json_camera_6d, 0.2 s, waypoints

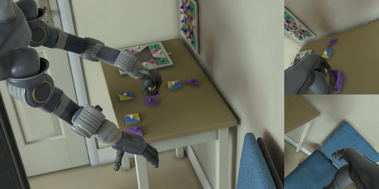R -21 216 1359, 9 84 54, 97 -19 13, 96, tips 15 -12 123, 21 106 124, 4 106 125, -13 107 122, -28 104 102. L 48 -5 1764, 12 82 56, -64 50 -58, 0, tips 17 -34 106, 19 -56 108, 6 -43 70, -10 -40 62, -22 -39 56. Base. Camera 1001, -9 -84 -54
{"right": {"position": [-0.021, 0.216, 1.359], "rotation": [-0.211, -0.511, 0.833, 0.974, -0.186, 0.132], "gripper": 0.096, "thumb": [0.015, -0.012, 0.123], "index": [0.021, 0.106, 0.124], "middle": [0.004, 0.106, 0.125], "ring": [-0.013, 0.107, 0.122], "little": [-0.028, 0.104, 0.102]}, "left": {"position": [0.048, -0.005, 1.764], "rotation": [0.757, 0.291, -0.585, -0.642, 0.498, -0.583], "gripper": 0.000, "thumb": [0.017, -0.034, 0.106], "index": [0.019, -0.056, 0.108], "middle": [0.006, -0.043, 0.070], "ring": [-0.010, -0.040, 0.062], "little": [-0.022, -0.039, 0.056]}, "base": [0.000, 0.000, 0.000]}

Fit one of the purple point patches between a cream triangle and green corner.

{"right": {"position": [-0.021, 0.215, 1.359], "rotation": [-0.210, -0.511, 0.834, 0.974, -0.186, 0.131], "gripper": 0.096, "thumb": [0.015, -0.012, 0.123], "index": [0.021, 0.106, 0.124], "middle": [0.004, 0.106, 0.125], "ring": [-0.013, 0.107, 0.122], "little": [-0.028, 0.104, 0.102]}, "left": {"position": [0.044, -0.032, 1.809], "rotation": [0.752, 0.299, -0.588, -0.649, 0.490, -0.582], "gripper": 0.000, "thumb": [0.017, -0.035, 0.106], "index": [0.019, -0.055, 0.107], "middle": [0.006, -0.043, 0.070], "ring": [-0.010, -0.041, 0.062], "little": [-0.021, -0.039, 0.057]}, "base": [0.000, 0.000, 0.000]}
